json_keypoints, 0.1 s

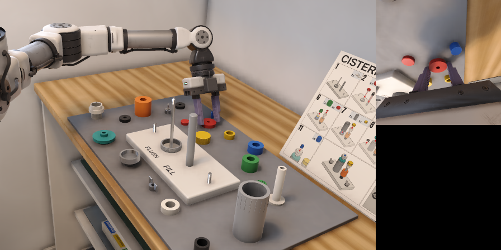R 830 99 31, -4 -42 -91, 100 -9 0, 41. Base. Camera 161 -782 595, 50 73 -47, 84 -53 7
{"arm": {"points": [834.7, 149.5, 139.5, 799.6, 101.8, 30.7, 860.7, 96.4, 30.7]}, "base": [0.0, 0.0, 0.000]}

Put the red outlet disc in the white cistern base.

{"arm": {"points": [827.9, 145.3, 160.8, 794.9, 97.9, 52.0, 850.2, 92.1, 52.0]}, "base": [-0.1, 0.0, 0.000]}
